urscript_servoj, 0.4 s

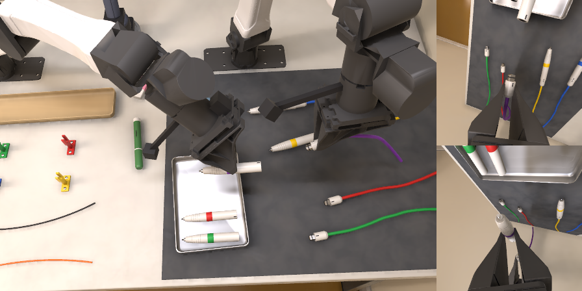R joints 59 55 35 39 85 -36, 404 251 136, 32 71 -62, -91 6 -41, 16. L joints -24 9 80 79 88 71, 390 398 186, 19 6 -98, -98 -8 -20, 15. Camera 672 244 758, -44 -2 -90, 3 100 -4
servoj([1.0280, 0.9540, 0.6145, 0.6795, 1.4813, -0.6234]) # right
rq_move(199) # right
servoj([-0.4230, 0.1626, 1.4000, 1.3781, 1.5436, 1.2353]) # left
rq_move(205) # left

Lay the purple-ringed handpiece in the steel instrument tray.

servoj([0.9685, 0.9756, 0.6662, 0.8103, 1.5647, -0.6231]) # right
rq_move(233) # right
servoj([-0.4488, 0.1548, 1.3854, 1.3338, 1.6528, 1.2370]) # left
rq_move(239) # left
